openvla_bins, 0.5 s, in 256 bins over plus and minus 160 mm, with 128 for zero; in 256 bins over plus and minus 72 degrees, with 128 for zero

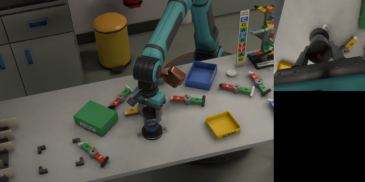R 52 94 1664, 8 75 66, -84 -30 45, 58. Camera 1253, -9 -75 -65

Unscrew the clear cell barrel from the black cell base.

128 130 130 130 147 146 168
